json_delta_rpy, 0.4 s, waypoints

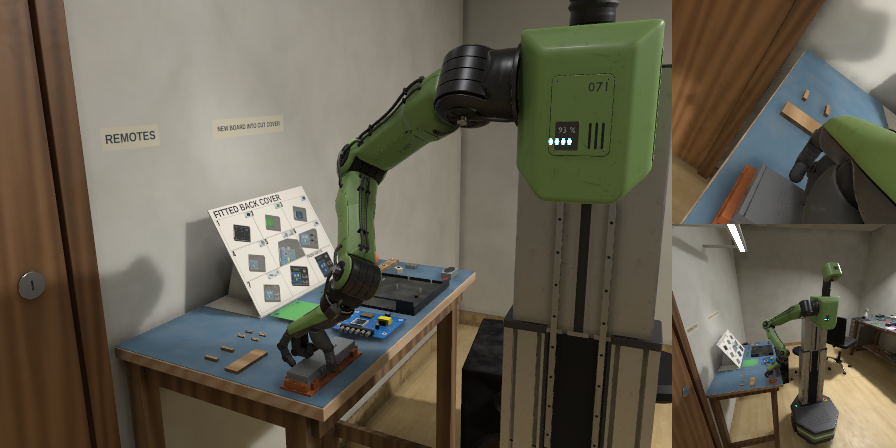R 134 -454 28, 0 0 -100, -4 -100 0, 35, tips 15 12 111, 15 82 113, 6 43 74, -10 40 66. Base. Camera 973 80 534, -85 -47 -22, -48 88 -3

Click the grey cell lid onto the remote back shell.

{"arm": {"position": {"x": 0.3, "y": -0.4, "z": 70.1}, "rotation": {"roll": 0.1, "pitch": 0.1, "yaw": 0.0}, "thumb": {"thumb_x": -0.1, "thumb_y": 0.4, "thumb_z": 0.8}, "index": {"index_x": 0.0, "index_y": -0.1, "index_z": 0.1}, "middle": {"middle_x": 0.0, "middle_y": 0.6, "middle_z": -0.5}, "ring": {"ring_x": 0.0, "ring_y": 0.0, "ring_z": 0.1}}}
